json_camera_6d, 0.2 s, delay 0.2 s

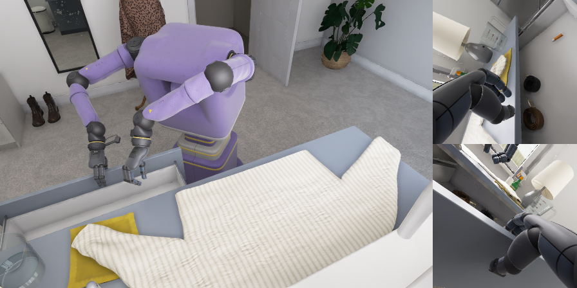R -456 138 1084, 7 92 39, 14 37 -92, 55, tips 17 5 106, 26 76 107, 7 76 107. L -263 120 920, 25 84 48, 52 -53 67, 17, tips 17 -24 105, 26 -57 107, 7 -57 107. Camera 963, -3 -74 -67
{"right": {"position": [-0.456, 0.138, 1.084], "rotation": [0.988, -0.114, 0.102, 0.138, 0.375, -0.917], "gripper": 0.055, "thumb": [0.017, 0.005, 0.106], "index": [0.026, 0.076, 0.107], "middle": [0.007, 0.076, 0.107]}, "left": {"position": [-0.263, 0.120, 0.920], "rotation": [-0.814, -0.083, 0.574, 0.524, -0.531, 0.666], "gripper": 0.017, "thumb": [0.017, -0.024, 0.105], "index": [0.026, -0.057, 0.107], "middle": [0.007, -0.057, 0.107]}}

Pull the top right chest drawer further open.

{"right": {"position": [-0.457, 0.140, 1.087], "rotation": [0.988, -0.113, 0.102, 0.137, 0.374, -0.917], "gripper": 0.055, "thumb": [0.017, 0.005, 0.105], "index": [0.026, 0.076, 0.107], "middle": [0.007, 0.075, 0.107]}, "left": {"position": [-0.263, 0.120, 0.920], "rotation": [-0.814, -0.083, 0.575, 0.524, -0.531, 0.666], "gripper": 0.017, "thumb": [0.016, -0.024, 0.105], "index": [0.026, -0.057, 0.106], "middle": [0.007, -0.057, 0.106]}}
